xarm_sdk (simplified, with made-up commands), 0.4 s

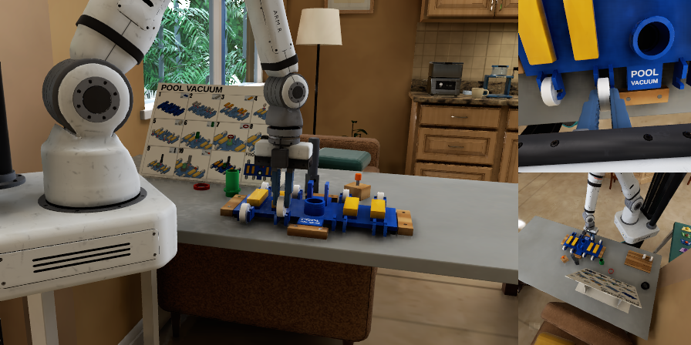R 434 22 882, 0 0 -100, 72 -70 0, 13. Base. Camera -60 -752 1169, 48 84 -24, 87 -49 2
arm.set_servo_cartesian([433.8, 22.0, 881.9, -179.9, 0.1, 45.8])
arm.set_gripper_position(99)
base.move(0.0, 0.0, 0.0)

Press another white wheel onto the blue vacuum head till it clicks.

arm.set_servo_cartesian([433.5, 22.0, 891.8, -179.8, 0.2, 45.8])
arm.set_gripper_position(0)
base.move(0.2, 0.0, 0.0)
